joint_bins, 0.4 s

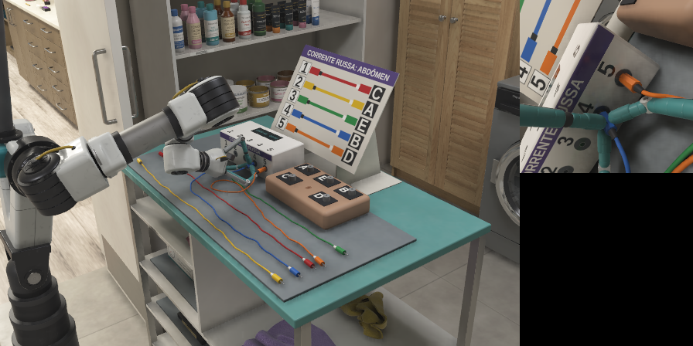R joints 118 14 -125 111 -155 73 120, 716 19 39, 93 8 -36, -36 -3 -93, 7, tips 0 -7 162, 10 4 167, -11 4 167. Torso joints 249. Base. Camera -175 -1384 832, 48 75 -44, 83 -56 -4

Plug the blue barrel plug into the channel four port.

128 129 129 132 128 131 129 0 128 129 128 127 128 128 129 128 128 128 128 128 128
